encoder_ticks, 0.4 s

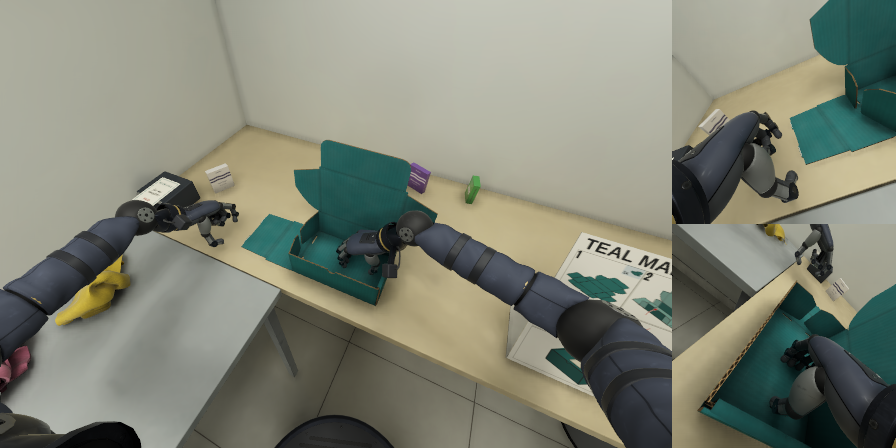R joints 50 25 -70 83 69 -51 -25, 524 -7 17, 1 1 -100, 30 95 1, 56, tips 11 11 123, 20 83 125, 4 82 125, -13 83 121, -27 85 109. L joints 24 57 -33 83 89 -39 -14, 574 346 61, 7 -34 -94, -95 26 -17, 36, tips 15 -11 114, 15 -82 114, 6 -43 74, -10 -40 66, -21 -39 59. Torso joints 735. Base. Head 6 49. Camera 124 9 643, 65 7 -75, 10 -99 0
2612,2335,1253,2997,2835,1463,1758,56,11,11,123,20,83,125,4,82,125,-13,83,121,-27,85,109,2324,2695,1676,2993,3058,1604,1887,36,15,-11,114,15,-82,114,6,-43,74,-10,-40,66,-21,-39,59,735,0,0,2048,2116,2606

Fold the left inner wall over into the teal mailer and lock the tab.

2599,2332,1249,2978,2841,1474,1742,56,15,11,124,21,82,125,4,82,125,-12,83,121,-27,85,109,2352,2672,1595,3058,2792,1609,2020,26,15,-17,109,16,-76,109,6,-44,74,-10,-40,65,-22,-39,59,734,0,0,2048,2115,2604
